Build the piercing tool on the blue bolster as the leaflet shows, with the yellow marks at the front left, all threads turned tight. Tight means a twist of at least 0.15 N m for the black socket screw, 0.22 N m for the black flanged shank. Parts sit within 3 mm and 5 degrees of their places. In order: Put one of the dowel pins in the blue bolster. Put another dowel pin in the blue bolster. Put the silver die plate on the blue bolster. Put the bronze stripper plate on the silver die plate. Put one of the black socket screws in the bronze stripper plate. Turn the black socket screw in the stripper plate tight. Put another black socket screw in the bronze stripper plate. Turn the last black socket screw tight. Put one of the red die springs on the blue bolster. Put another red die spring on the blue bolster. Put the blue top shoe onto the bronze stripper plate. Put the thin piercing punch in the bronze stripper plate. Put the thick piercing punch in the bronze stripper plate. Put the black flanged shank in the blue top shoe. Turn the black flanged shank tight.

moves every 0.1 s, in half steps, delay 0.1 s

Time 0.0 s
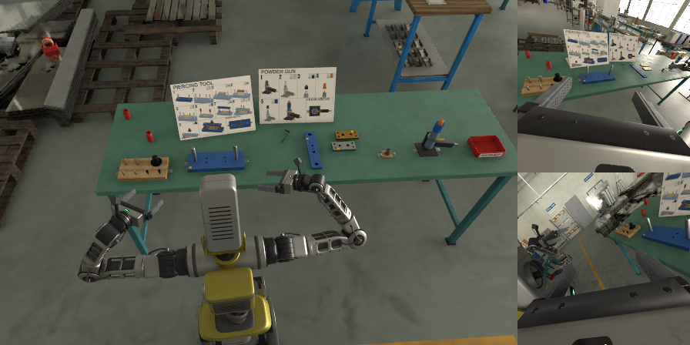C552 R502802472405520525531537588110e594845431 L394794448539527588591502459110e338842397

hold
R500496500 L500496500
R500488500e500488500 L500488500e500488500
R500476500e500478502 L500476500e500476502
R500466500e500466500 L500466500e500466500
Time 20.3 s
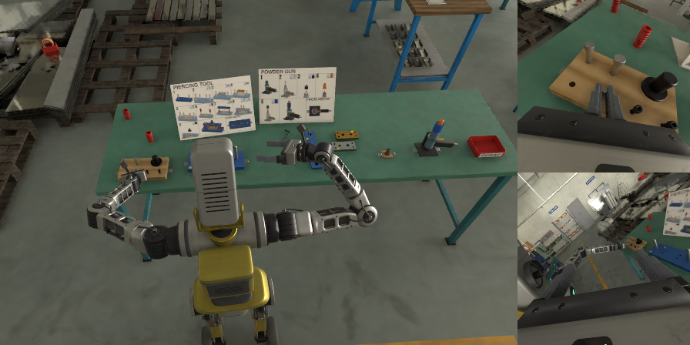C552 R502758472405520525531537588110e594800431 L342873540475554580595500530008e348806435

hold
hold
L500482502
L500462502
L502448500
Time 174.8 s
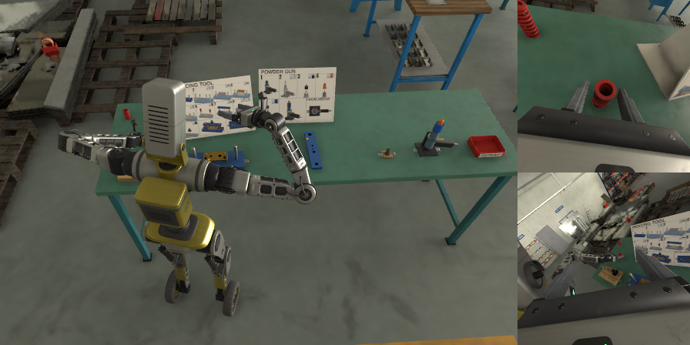C552 R470758526420520556559537572110e542800456 L351874604518560578598500478051e295800524

hold
L500500500502498500460
L498500500502498500460
L500500500500500500460
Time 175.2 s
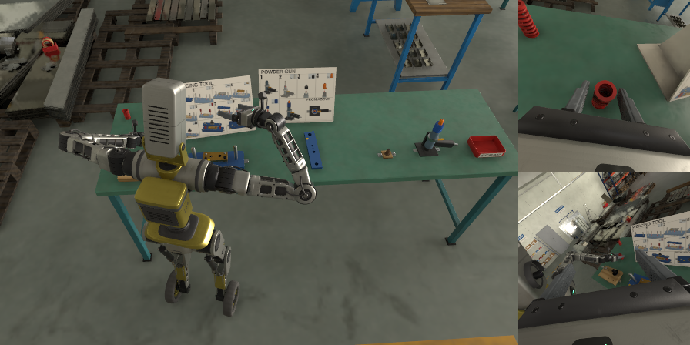C552 R470758526420520556559537572110e542800456 L351874605517559579598500479051e295801524

L500500500498500500490
L500500500500500500490
L500500500500500500490
hold
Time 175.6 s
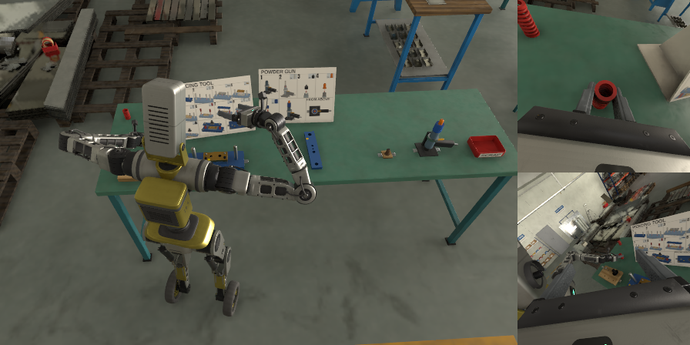C552 R470758526420520556559537572110e542800456 L351874605517559579598500479031e295801524

hold
hold
hold
L500486500
L500472500
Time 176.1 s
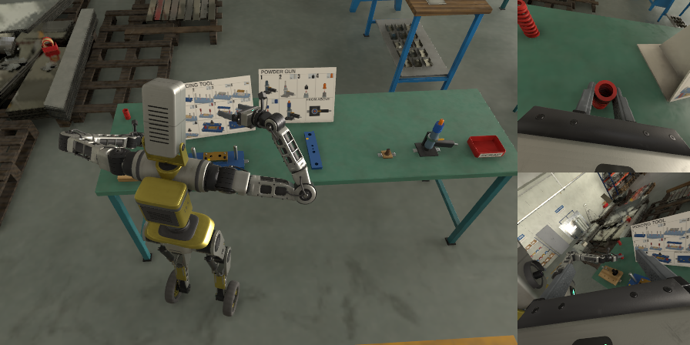C552 R470758526420520556559537572110e542800456 L351874605517560579598500479031e295801524

L500462500
L500460498
L500466500
L500478500501496494500
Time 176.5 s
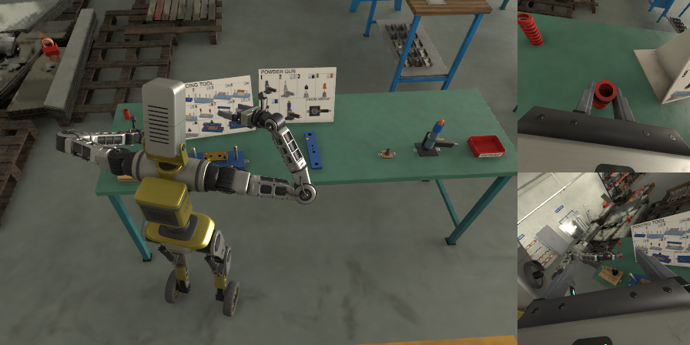C552 R470758526420520556559537572110e542800456 L351867604517560578598500479031e293798521

L500490500493474465500
L500496500486450432500
L500500500482438418500
L500500500482434416500
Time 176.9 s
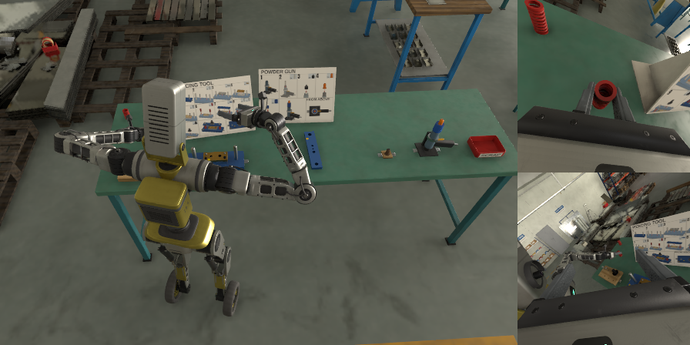C552 R470758526420520556559537572110e542800456 L351864604517559579596474499031e293798520

L500500500482434416500
L502500500482436416500
L500500500482436414500
L500500500482434414500
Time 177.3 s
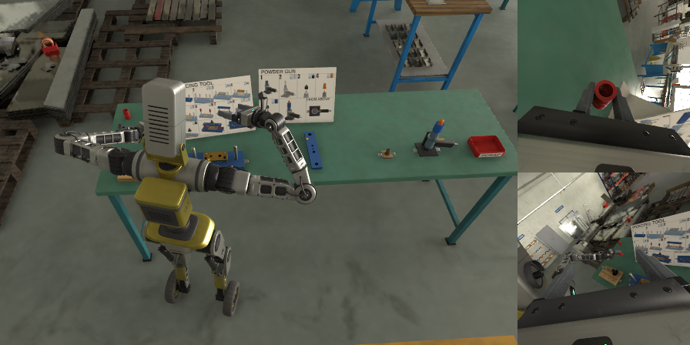C552 R470758526420520556559537572110e542800456 L351864605516560578552427545031e293799519

L500498500482434414500
L500498500482436414500
L500500500482436414500
L500500498481440420500
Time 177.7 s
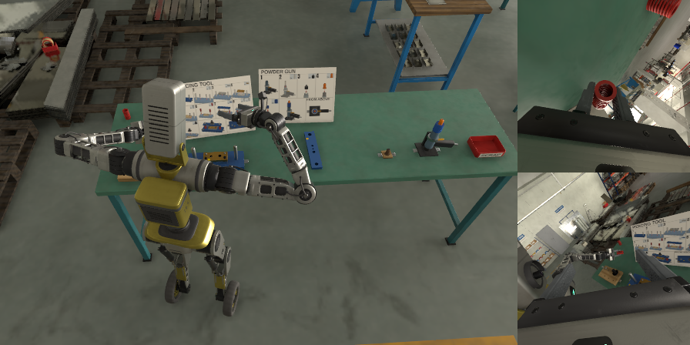C552 R470758526420520556559537572110e542800456 L351864605517560578474426562031e292800519

L504496496485458446500e502496504
L511492493488476475500
L517486488487482487500
L522486482481480486500
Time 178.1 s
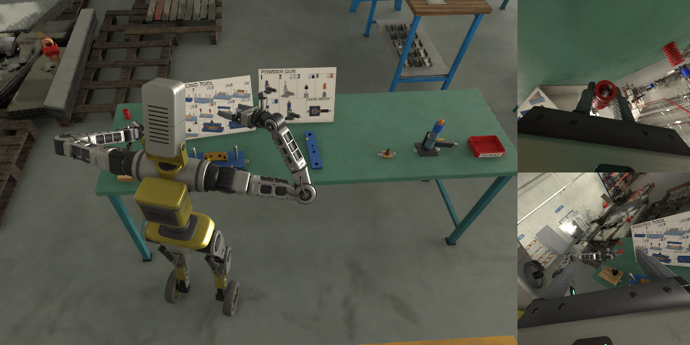C552 R470758526420520556559537572110e542800456 L352864604516562577429453553031e293800519

L526484480479478484500
L528484481480478482500
L528482481480476482500
L526482478478476482500
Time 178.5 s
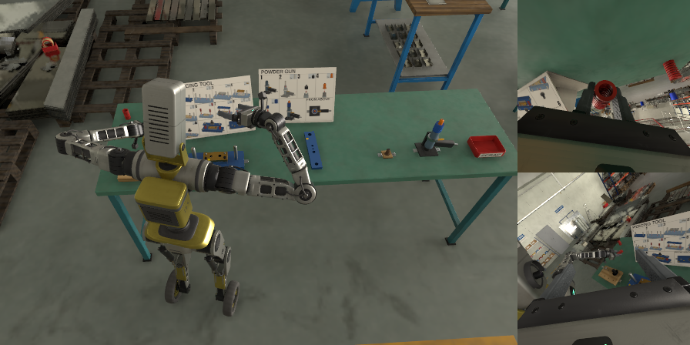C552 R470758526420520556559537572110e542800456 L357860600512571569416470546031e294800522

L528482479478476482500
L528484479480476482500
L528482481480476482500
L530482479478476482500
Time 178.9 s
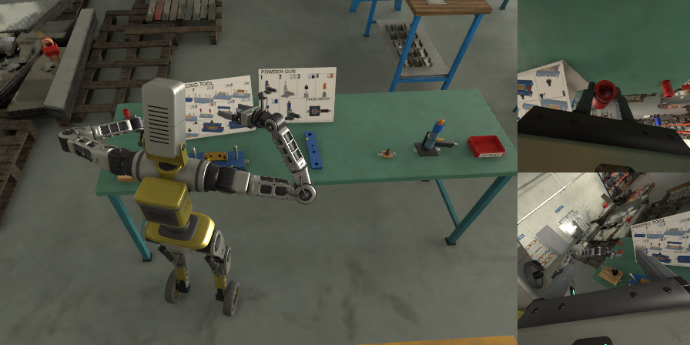C552 R470758526420520556559537572110e542800456 L363857595510580559406488532031e296800526

L530484479478476482500
L530484481480476482500
L528484481480476482500
L528482479480476482500
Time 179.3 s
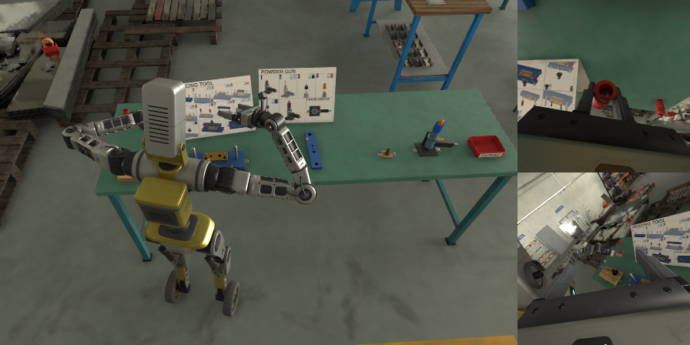C552 R470758526420520556559537572110e542800456 L369853590512587547401506515031e299800531

L530484479478476482500
L530484479478476480500
L530486479480476480500e509490513
L530484479480476482500e509494513
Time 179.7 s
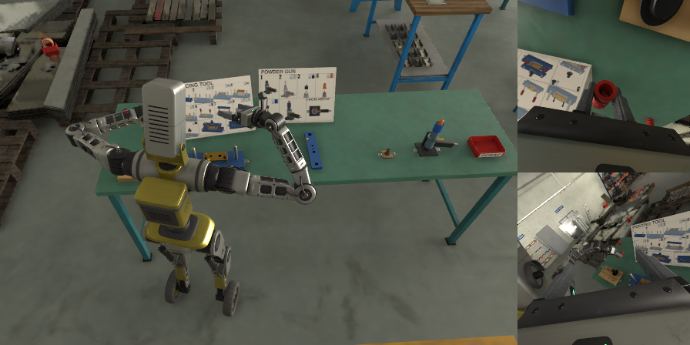C552 R470758526420520556559537572110e542800456 L376850586517592535402521494031e302800534

L530484479478476482500e511500513
L530486479478476482500e509500511
L532484481480476482500
L532486479480476482500
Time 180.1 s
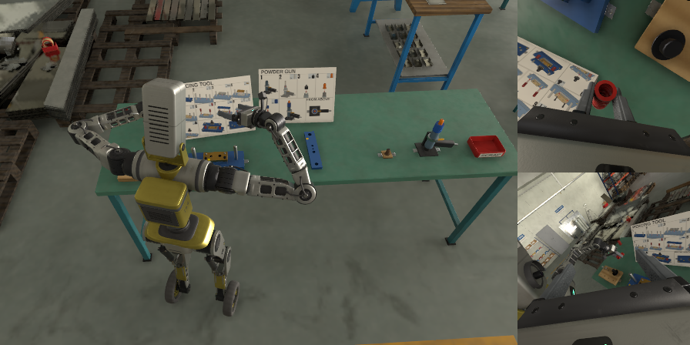C552 R470758526420520556559537572110e542800456 L382846581525594524409531472031e304800537

L532486479478476482500
L530486481478476482500
L530486481480476482500
L532486479480476480500
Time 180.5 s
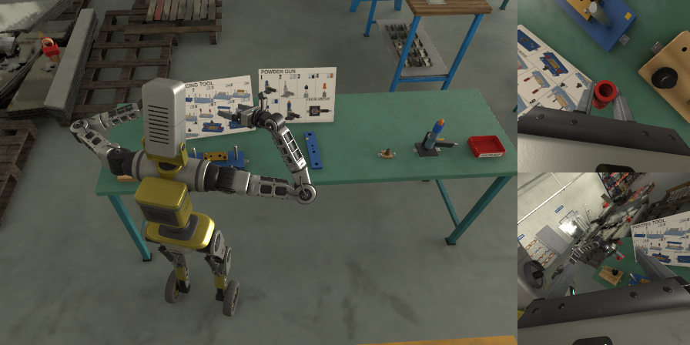C552 R470758526420520556559537572110e542800456 L389843577534593514421536451031e306800539

L532486479480476480500
L532486481478476482500
L532488481478476482500
L532488481480476482500
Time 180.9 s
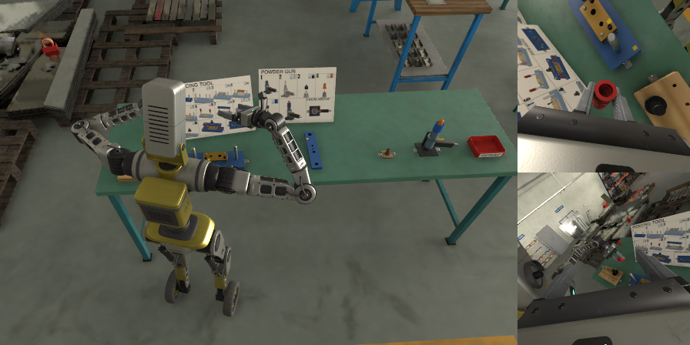C552 R470758526420520556559537572110e542800456 L396840572545589506437537432031e306801539

L532488481480476482500
L532486481478476482500
L532488483478476480500
L532488483480476480500
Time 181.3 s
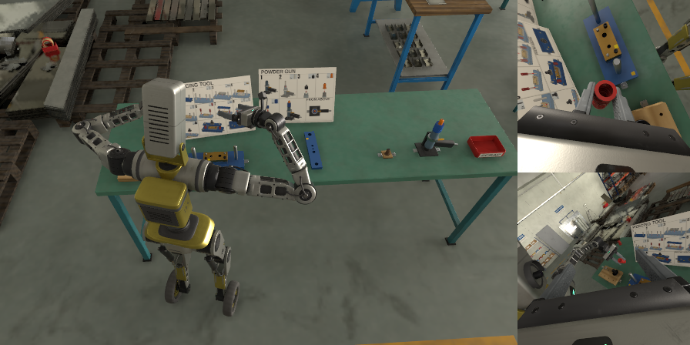C552 R470758526420520556559537572110e542800456 L403838568556583501456531416031e307802539

L530488481480476482500
L530488481480476482500
L532488483480476482500
L530488485478476482500e498502498
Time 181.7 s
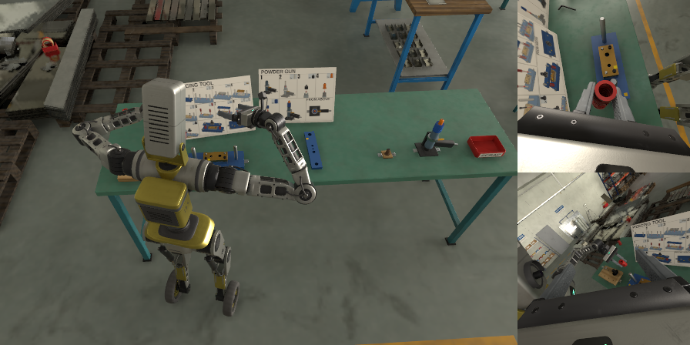C552 R470758526420520556559537572110e542800456 L410835564567574500476522405031e306804539

L530486485480478482500e496500498
L528488485482480482500
L517494490489486489500
hold
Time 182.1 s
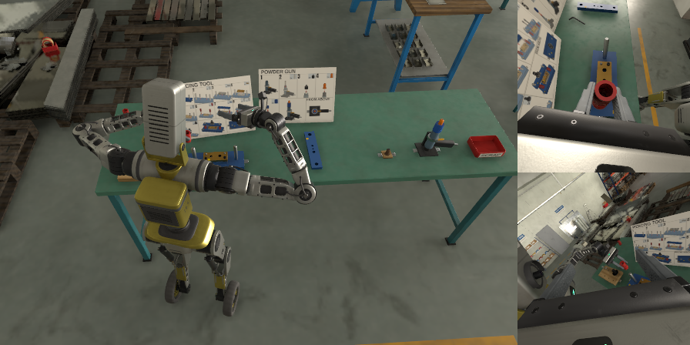C552 R470758526420520556559537572110e542800456 L417833561576565502495509400031e306805538

L500500500498500500500
hold
hold
L506498497496494496500
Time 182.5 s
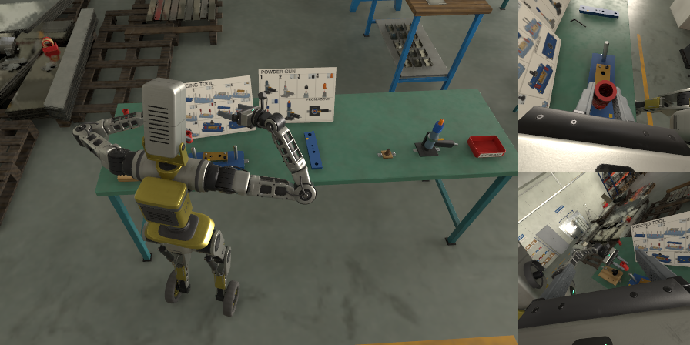C552 R470758526420520556559537572110e542800456 L417833560577564502497506400031e306805538

L515500493491488491500
L513514493491490491500
L509528495494494495500
L504532498498496498500
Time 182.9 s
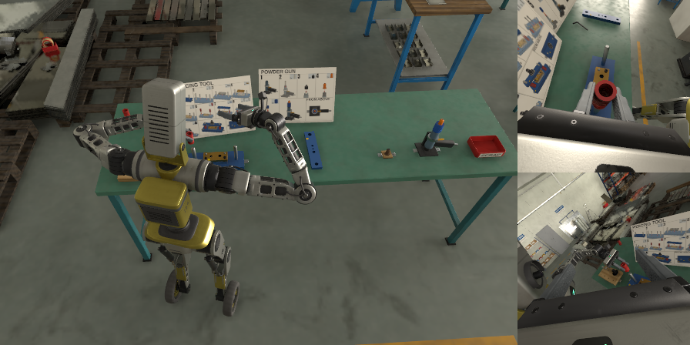C552 R470758526420520556559537572110e542800456 L419834559580560503503501400031e306807538

L502524498
L500512500
L498504500
hold
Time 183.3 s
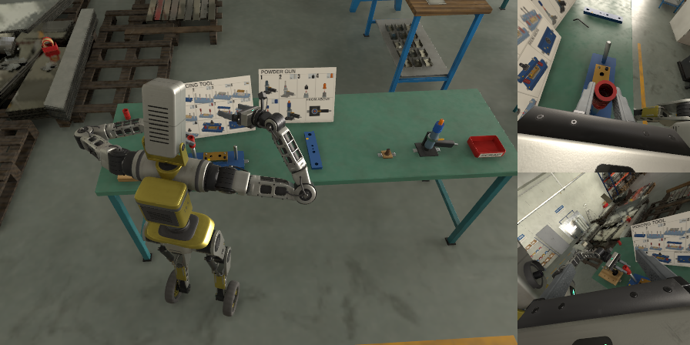C552 R470758526420520556559537572110e542800456 L420839559580559504505500400031e306809537

hold
L500508500498500500500
L500516500
L500518500
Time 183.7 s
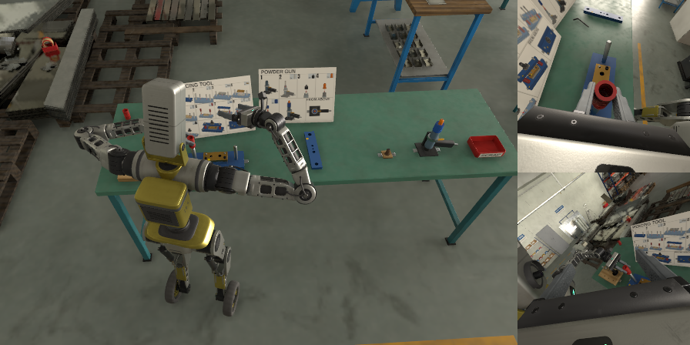C552 R470758526420520556559537572110e542800456 L420840559580559504505500400031e306809537

L500516500
L500512500
L500508500
L500504500
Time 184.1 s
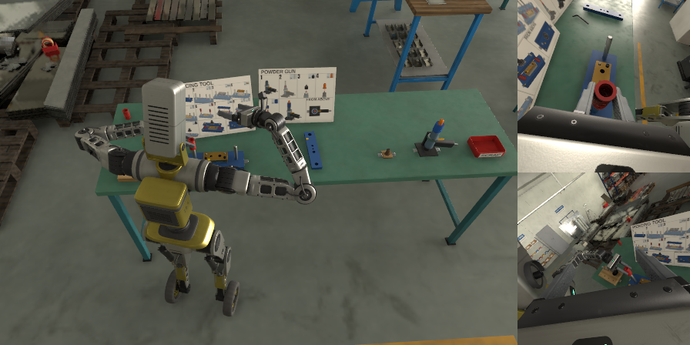C552 R470758526420520556559537572110e542800456 L420843559580559504505500400031e306811537

hold
hold
L500514500
L500530500
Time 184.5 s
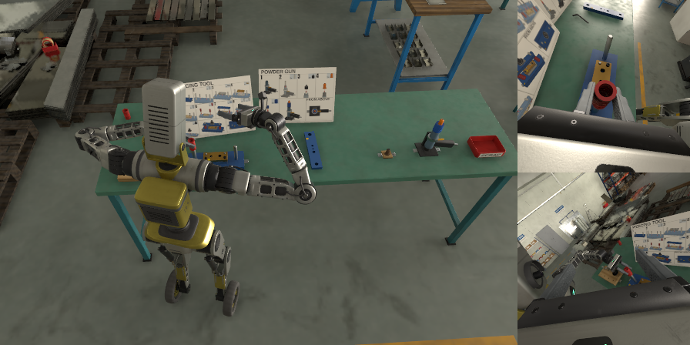C552 R470758526420520556559537572110e542800456 L420844559580559504505500400031e306811537

L500546500
L500556500
L500560500
L500560500
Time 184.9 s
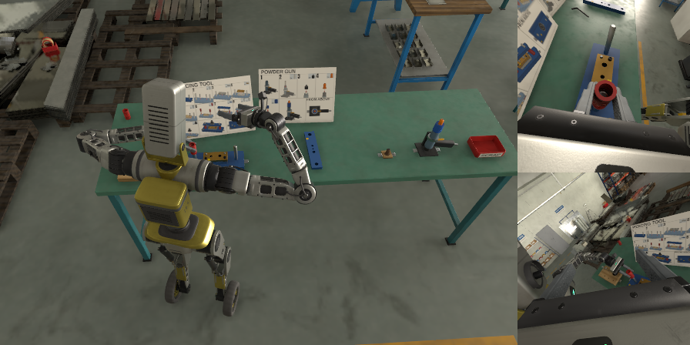C552 R470758526420520556559537572110e542800456 L420853559580559504505500400031e307815536

L500556500e506516499
L500548500e506512501
L500536500
L500522500
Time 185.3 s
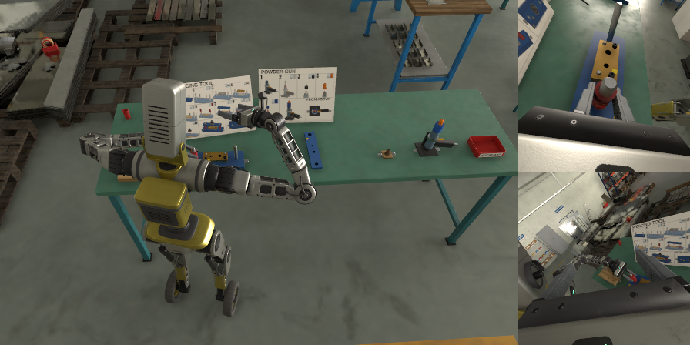C552 R469758526420520556559537572110e542800456 L420866559580559504505500400031e308818535

L500510500
hold
hold
L500502500500500500517
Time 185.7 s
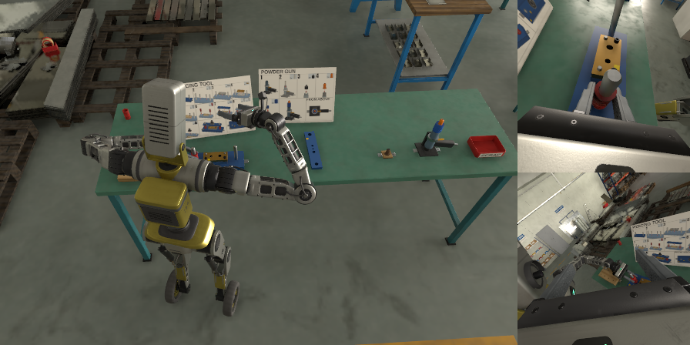C552 R470758526420520556559537572110e542800456 L420868559581559504505500400031e309820535

L500500500
hold
hold
hold
L490490499
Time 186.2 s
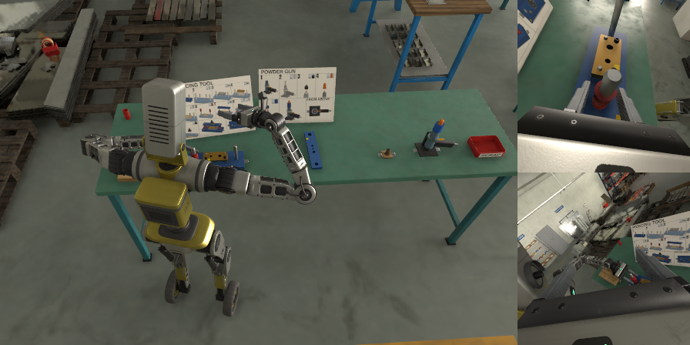C552 R470758526420520556559537572110e542800456 L420868559581559504505500400048e309820535

L478478498
L462466498
L454458498
L456458498
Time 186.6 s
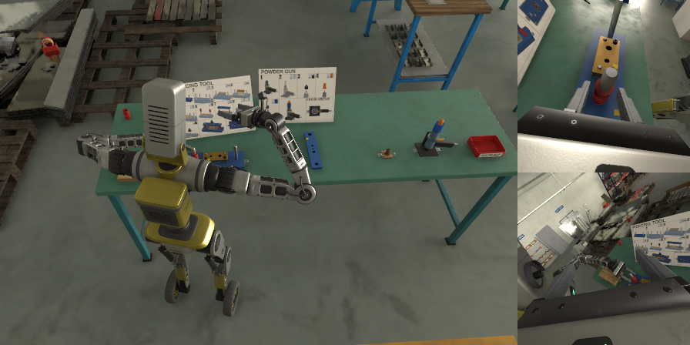C552 R470758526420520556559537572110e542800456 L415864559581559504505500400048e305816533

L464464497
L476476498
L486484501506504501500
L494494499534526501500
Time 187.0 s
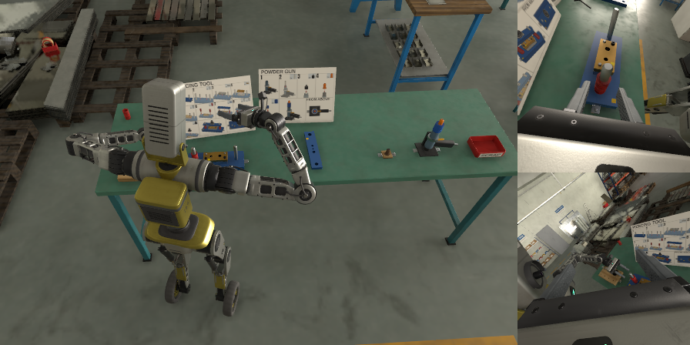C552 R470758526420520556559537572110e542800456 L407856558580559504505500400048e299809527

L498498500566550504500
L498500502582560506500
L500500500586562504500
L500502500586564504500
